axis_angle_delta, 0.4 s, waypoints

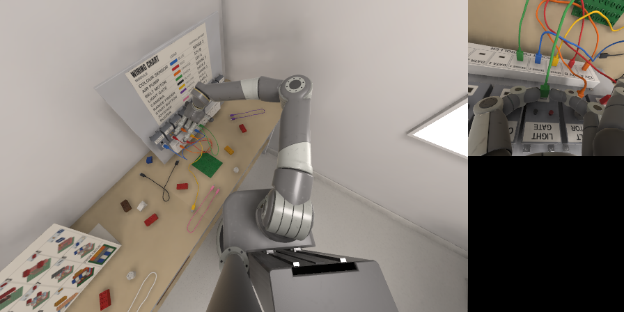R 643 363 186, 19 39 -90, -88 48 2, 15, tips 0 -22 158, 30 126 156, 0 16 160, -30 126 156. Base. Head -4 62. Camera 5 153 924, 47 -3 -88, -7 -100 0

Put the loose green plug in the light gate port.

position: -0.9 -1.2 -0.4; rotation: 0.90 -0.40 -0.17 18.6; gripper: 2.3; thumb: 0.0 -0.3 0.0; index: 0.0 -0.1 0.1; middle: 0.0 0.6 0.0; ring: 0.0 -0.1 0.1
base: 0.0 0.0 0.0
head: 0.1 0.0
